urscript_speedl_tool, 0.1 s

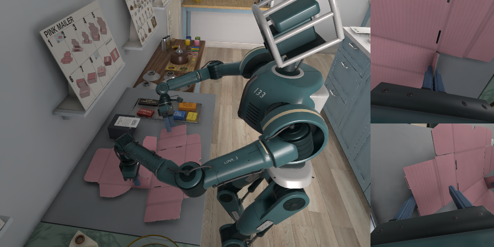R -68 826 999, 23 79 -58, -20 -54 -82, 81. L -191 827 661, 11 99 -2, -4 -1 -100, 2. Base. Camera 869, 0 62 78, 100 0 0

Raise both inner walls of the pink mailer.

speedl(in_tool([0.000, 0.000, 0.000, 0.00, 0.00, 0.00]), a=5) # right
rq_move(69) # right
speedl(in_tool([0.000, 0.000, 0.000, 0.00, 0.00, 0.00]), a=5) # left
rq_move(255) # left
set_base([0.000, 0.000, 0.00])
